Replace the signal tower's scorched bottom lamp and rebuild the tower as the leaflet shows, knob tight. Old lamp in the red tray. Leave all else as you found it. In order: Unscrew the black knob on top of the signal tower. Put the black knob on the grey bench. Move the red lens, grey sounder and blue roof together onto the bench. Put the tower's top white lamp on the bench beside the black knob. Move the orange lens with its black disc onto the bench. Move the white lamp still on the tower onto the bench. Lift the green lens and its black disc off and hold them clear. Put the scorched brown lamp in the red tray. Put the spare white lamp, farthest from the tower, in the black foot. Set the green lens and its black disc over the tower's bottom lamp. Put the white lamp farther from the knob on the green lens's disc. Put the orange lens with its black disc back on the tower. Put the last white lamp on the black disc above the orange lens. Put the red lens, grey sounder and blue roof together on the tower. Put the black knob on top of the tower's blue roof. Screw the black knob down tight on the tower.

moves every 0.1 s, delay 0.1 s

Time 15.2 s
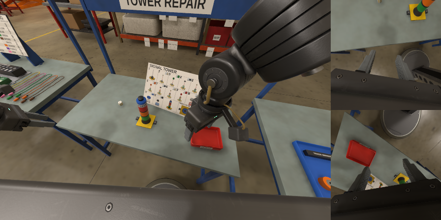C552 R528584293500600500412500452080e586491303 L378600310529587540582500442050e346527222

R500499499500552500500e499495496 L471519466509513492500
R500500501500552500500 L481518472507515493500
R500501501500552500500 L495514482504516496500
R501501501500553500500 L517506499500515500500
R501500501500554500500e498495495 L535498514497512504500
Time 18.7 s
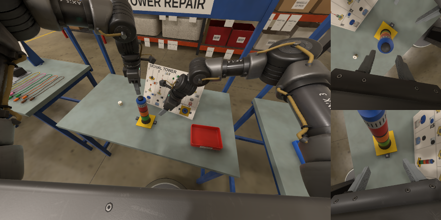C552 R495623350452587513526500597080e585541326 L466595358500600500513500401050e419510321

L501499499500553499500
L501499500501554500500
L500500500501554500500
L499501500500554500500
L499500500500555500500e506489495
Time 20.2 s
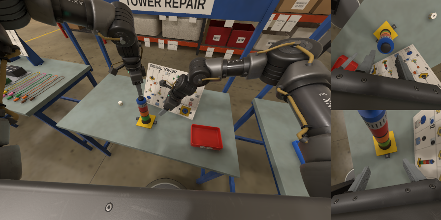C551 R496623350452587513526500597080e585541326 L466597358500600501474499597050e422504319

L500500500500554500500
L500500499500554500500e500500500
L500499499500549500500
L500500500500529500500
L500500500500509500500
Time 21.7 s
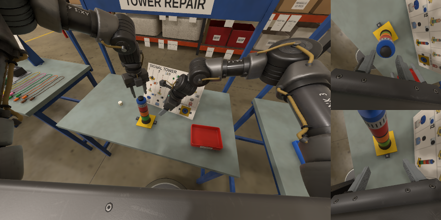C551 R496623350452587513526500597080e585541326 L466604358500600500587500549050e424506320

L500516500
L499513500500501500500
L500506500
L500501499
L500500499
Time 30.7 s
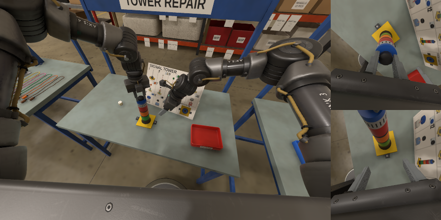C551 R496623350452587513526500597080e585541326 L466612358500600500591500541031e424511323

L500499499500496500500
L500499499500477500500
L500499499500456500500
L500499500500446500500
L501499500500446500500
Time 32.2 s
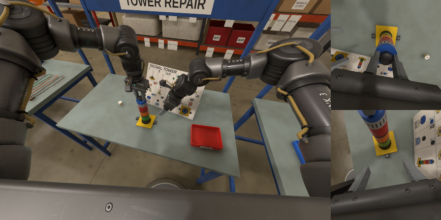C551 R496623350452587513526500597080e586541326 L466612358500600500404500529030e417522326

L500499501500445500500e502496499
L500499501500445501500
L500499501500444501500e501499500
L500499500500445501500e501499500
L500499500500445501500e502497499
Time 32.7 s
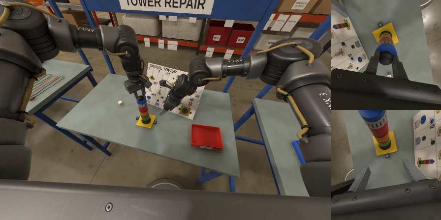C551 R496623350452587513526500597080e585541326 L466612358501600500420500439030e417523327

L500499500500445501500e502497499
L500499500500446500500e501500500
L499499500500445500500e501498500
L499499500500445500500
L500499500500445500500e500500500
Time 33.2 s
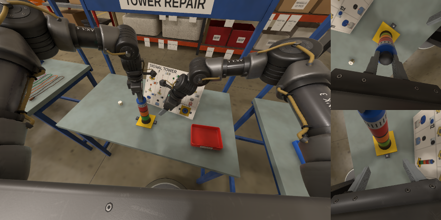C551 R496623350452587513526500597080e585541326 L466612358500600500522500402030e417522326

L500499500500445500500e502497499
L500499500500444500500
L500499500500444500500e498504501
L500499499500448500500e500499500
L500499499500469500500
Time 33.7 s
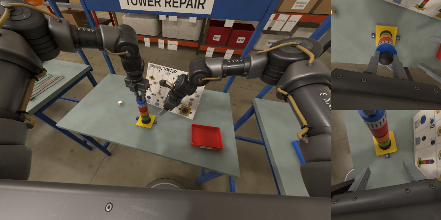C552 R496623350452587513526500597080e586541326 L466612358500600500596500471030e417524326

L500499499500489500500
hold
hold
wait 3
L500498498
hold
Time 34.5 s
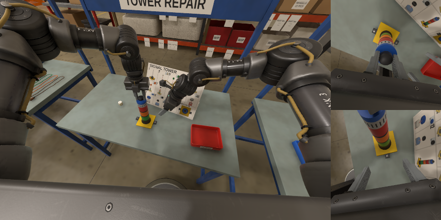C552 R496623350452587513526500597080e585541325 L466612358500600500600500499030e417524326

hold
hold
L500498498500500500510
hold
hold
hold
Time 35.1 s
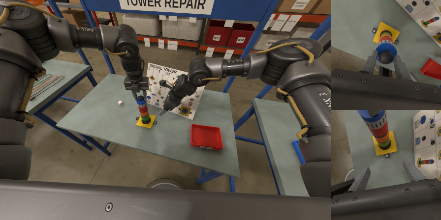C551 R496623350452587513526500597080e585541326 L466612358500600500600500499040e417523326

L500501501500513500500
L500501501500535500500e503492498
L500500500500549500500
L500499499500554500500
L500499499500555500500e505490497
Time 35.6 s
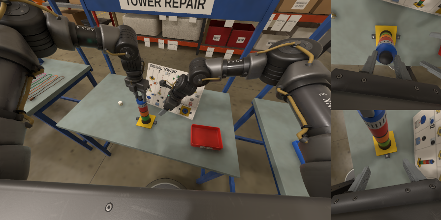C551 R496623350452587513526500597080e585541326 L466612358500600500585500447040e418521326

L500499500500555500500
L500499501500555500500e506488496
L500500500500556500500
L500500499500555500500
L499500499500555500500e502496499
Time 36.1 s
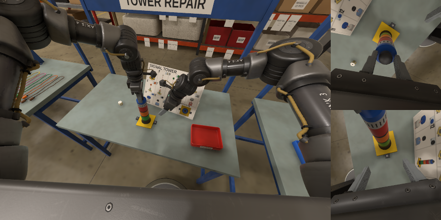C551 R496623350452587513526500597080e586541326 L466611358500600500506500400040e421515324

L500499500500555500500
L500500500500554500500e500501500
L500500500500555500500
L500500500500555500500e498502501
L500499500500555500500
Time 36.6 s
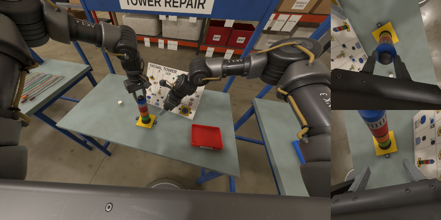C552 R496623350452587513526500597080e586541326 L466611358500600500412500453040e422514323

L500500500500556500500e499501500
L500500500500555500500
L500500499500555500500e499501500
L500499500500555500500
L500500500500555500500e500500500
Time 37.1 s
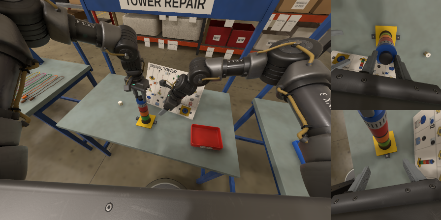C551 R496623350452587513526500597080e585541326 L466611358500600500410500543040e422514324

L500500500500555500500e498501500
L500500499500555500500e498501500
L500500500500555500500e499500500
L500500500500555500500e499500500
L500500500500555500500e499501500
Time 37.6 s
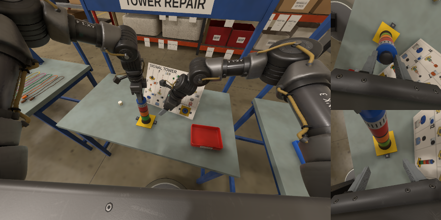C551 R496623350452587513526500597080e586541326 L466611358500600500503500600040e422514324

L500500500500555500500
L500500500500556500500
L500499500499555500500
L500499500500542500500
L500499500500520500500
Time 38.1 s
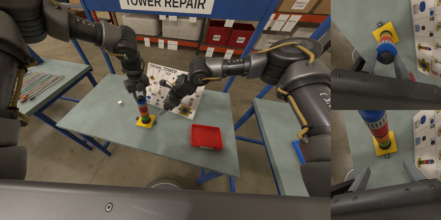C551 R496622350452587513526500597080e586541326 L466611358500600500587500550040e423511323

L500500499500505500500
hold
hold
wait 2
L500500501
hold
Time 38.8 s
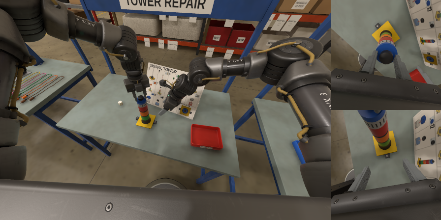C551 R496622350452587513526500597080e586541326 L466611357500600500591500541040e424510322

hold
hold
L500500500500500500460
hold
hold
hold
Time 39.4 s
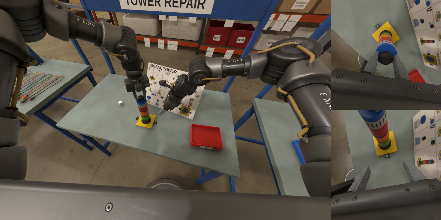C551 R496622350452587513526500597080e585541326 L466611358500600500591500541032e424510322

L500500499
hold
L500500499500488500500
L500500499500466500500
L500500499500450500500
L500500499500445500500
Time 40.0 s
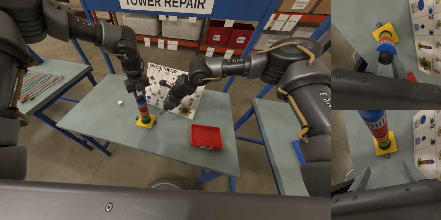C552 R496623350452587513526500597080e585541325 L466611358500600500579500561031e423512323

L500500499500445500500
L500500499500445500500e495508503
L500500500500444500500
L500500500500444500500
L500500500500445500500
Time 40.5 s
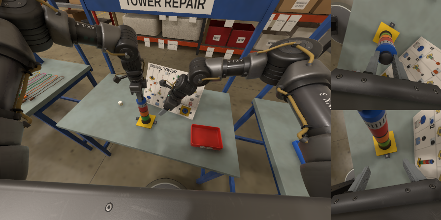C551 R496623350452587513526500597080e585541326 L466612358500600500487500599031e420517325

L500500500500446500500
L500500500500444500500
L500500500500444500500e498504501
L500500500500444500500e500497499
L500500500500445500500
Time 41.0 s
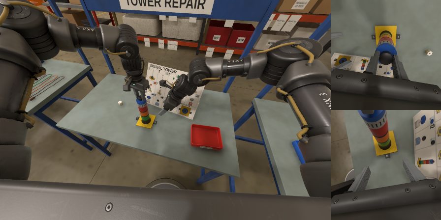C551 R496623350452587513526500597080e585541326 L466612358500600500408500538031e417522326

L500500500500445500500e500498499
L500500500500445500500
L500500500500445500500e499501500
L500500500500445500500e501498500
L499500500500445500500
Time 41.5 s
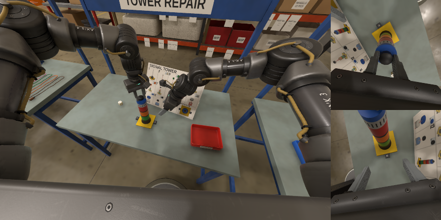C551 R496623350452587513526500597080e585541326 L466611358500600500421500439031e417522326

L499500500500445500500e501499500
L499500500500445501500
L499500500500445501500e502497499
L499500500500445500500e501497499
L499500500500446500500
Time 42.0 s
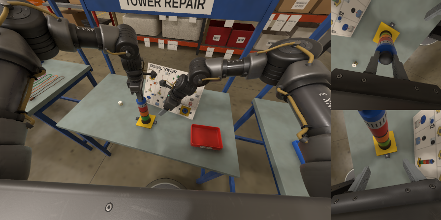C551 R495623350452587513526500597080e585541326 L466611358500600500502500400031e417522326

L499500499500445500500e500500500
L499500499500445500500
L499500499500444500500e499504501
L500500499500445500500e500500500
L500500499500458500500e502497500
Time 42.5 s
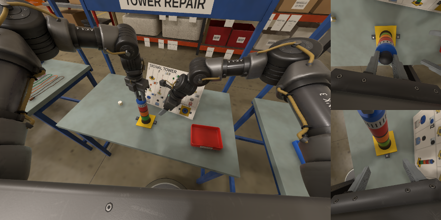C552 R495623350452587513526500597080e585541325 L466611358500600500592500461031e417523326

L500500499500480500500
hold
hold
L500500499500500500500
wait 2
L500500499500500500510
L500500499500500500509
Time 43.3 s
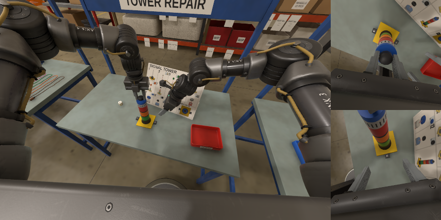C552 R496623350452587513526500597080e585541326 L466612358500600500600500499031e417523326

hold
hold
L500500500500513500500
L500500500500535500500
L500500500500550500500e505490497
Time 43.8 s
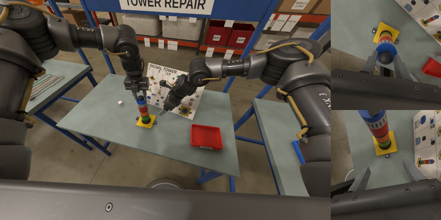C551 R496623350452587513526500597080e585541326 L466612358500600500600500491040e417523326

L500499500500554500500
L500499500500555500500
L500499500500555500500e505489497
L500500500500555500500
L500500500500556500500
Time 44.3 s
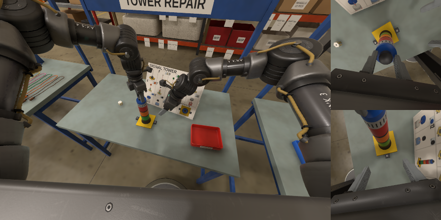C551 R496623350452587513526500597080e585541326 L466611358500600500547500412040e420517325

L500500500500554500500
L500500500500554500500
L500499500500555500500e502496498
L500499499500555500500e498501500
L500500500500556500500
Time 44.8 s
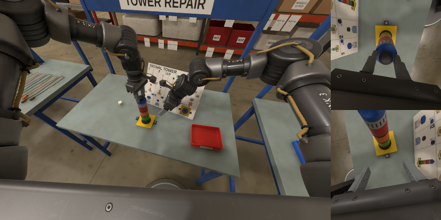C551 R496623350452587513526500597080e585541326 L466611358500600500457500410040e422514324

L500501500500556500500e499502501
L500500500500555500500
L500500500500554500500e498501500
L500499500500555500500
L500500499500555500500e499500500
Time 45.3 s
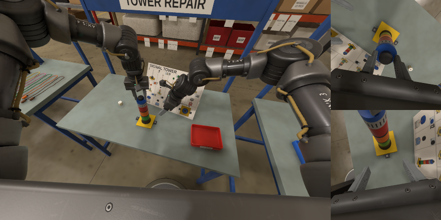C551 R496623350452587513526500597080e586541326 L466611358500600500400500493040e422514324

L500500499500556500500
L500500500500555500500e498501500
L500499500500555500500
L500500500499554500500e498503501
L500500500500555500500
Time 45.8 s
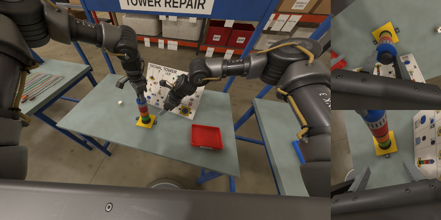C551 R496623350452587513526500597080e586541326 L466611358500600500453500588040e422513324

L500500500500555500500e499500500
L500499500500555500500
L500500500500555500500e502497499
L500500499500555500500
L500500499500555500500
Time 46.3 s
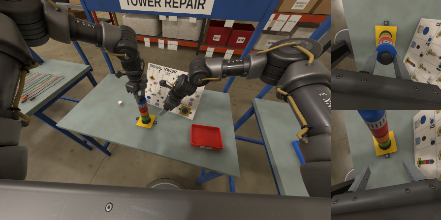C551 R496623350452587513526500597080e585541326 L466612358500600500552500585040e422513323

L500499500500542500500
L500500500500520500500
L500500500
hold
hold
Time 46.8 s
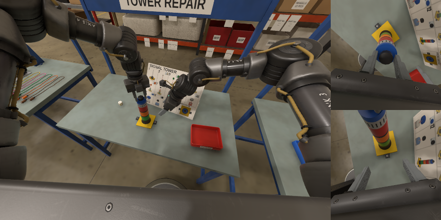C551 R496623350452587513526500597080e585541326 L466612358500600500591500541040e424511323

L500500500500500500460
hold
hold
hold
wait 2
L500500500500487500500
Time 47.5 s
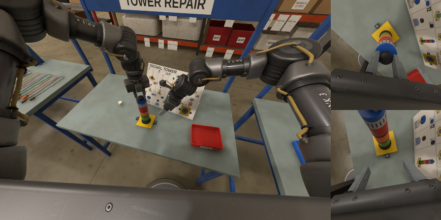C551 R496623350452587513526500597080e585541326 L466612358500600500591500541031e424511323

L500500500500465500500
L500500500500451500500
L500500500500446500500
L500500500500445500500e495507502
L500500500500444500500
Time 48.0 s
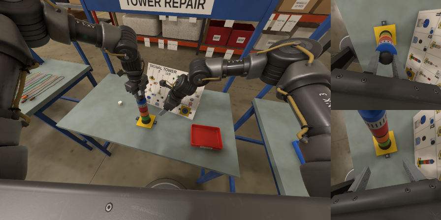C551 R496623350452587513526500597080e585541326 L466612358500600500548500588031e421514324

L500500500500444500500
L500500500500445500500
L500500500500445500500
L500500499500445500500
L500500499500445500500
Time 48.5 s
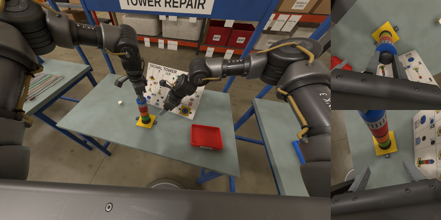C551 R496623350452587513526500597080e585541326 L466611358500600500457500590031e419520325

L500500499500445500500e495506501
L500500499500445500500e499498499
L500500499500445500500
L500500499500445500500e499498499
L500500499500445500500
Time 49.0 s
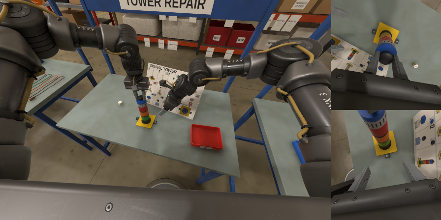C551 R496623350452587513526500597080e585541326 L466611358500600500400500508031e417523326

L500500499500445500500e500500500
L500500499500445500500e500497499
L500500499500445500500
L500500499500445500500e500500500
L500500500500444500500e500500500
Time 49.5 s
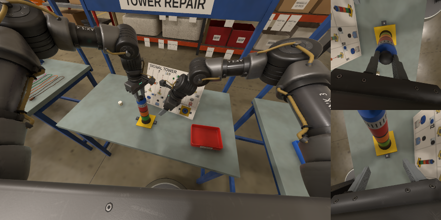C551 R496623350452587513526500597080e585541326 L466611358500600500451500413031e417522326

L500500500500444500500e500500500
L500500500500445500500e500500500
L500500500500445500500e500501500
L500500500500445500500e501497499
L500500500500445500500
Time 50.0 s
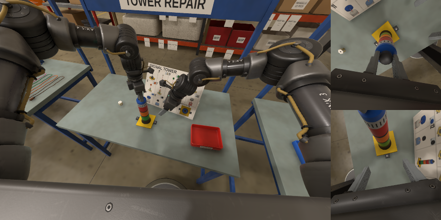C551 R496623350452587513526500597080e585541326 L466611358500600500542500409031e417522326

L500500500500445500500
L500500500500445500500e499504501
L500500500500457500500e502495499
L500500500500479500500
hold
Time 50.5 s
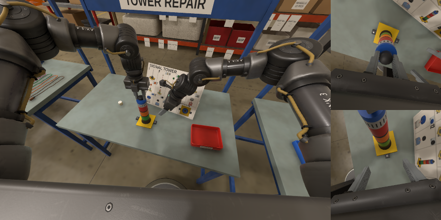C551 R496623350452587513526500597080e586541326 L466611358500600500600500494031e417523326

hold
hold
L500500500500500500510
hold
hold
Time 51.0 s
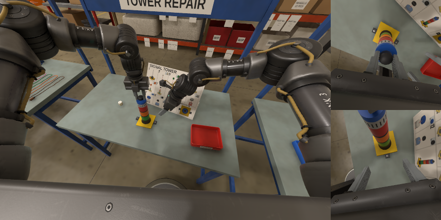C551 R496623350452587513526500597080e585541326 L466611358500600500600500499037e417523326

hold
L500500500500512500500
L500500499500534500500
L500499499500549500500e504489497
L500499500500553500500
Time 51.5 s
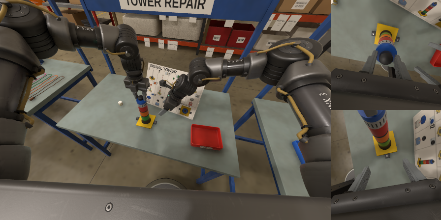C551 R496623350452587513526500597080e586541326 L466611358500600500594500466041e417522326

L500499500500553500500
L500500500500554500500e506490497
L500500500500553500500
L500500500500553500500
L500500500500554500500
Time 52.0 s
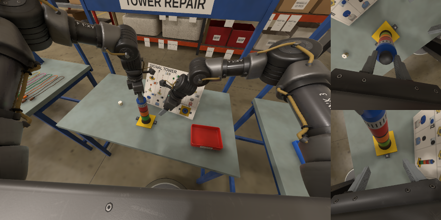C551 R496623350452587513526500597080e585541326 L466611358500600500521500402041e420516324

L500500500500554500500
L500499500500553500500e501496498
L500499499500554500500e497502500
L500500499500553500500
L500501500500553500500e499500500
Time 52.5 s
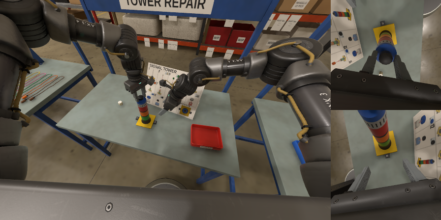C551 R496623350452587513526500597080e585541326 L466611358500600500428500430041e421514324

L500500500500554500500
L500500500500553500500e498501500
L500499500500554500500
L500500500500554500500e499500500
L500500500500553500500e498502501
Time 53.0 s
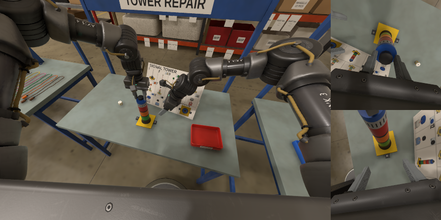C551 R496623350452587513526500597080e586541326 L466611358500600500403500524041e422513324

L500500499500553500500
L500500500500542500500e498503501
L500499500500520500500
L500500500
L500500500500500500500
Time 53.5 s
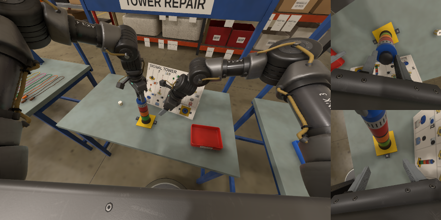C551 R496623350452587513526500597080e585541326 L466611358500600500440500580041e421515324

hold
L500499500500500500460
hold
hold
hold
hold
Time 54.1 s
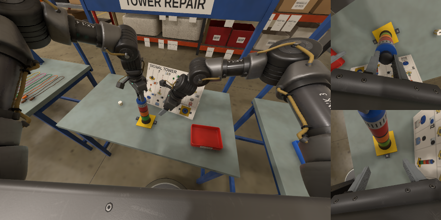C551 R496623350452587513526500597080e585541326 L466611358500600500440500580031e421515324

hold
L500500500500488500500
L500500500500466500500
L500500500500451500500
L500500500500448500500
L500500500500447500500
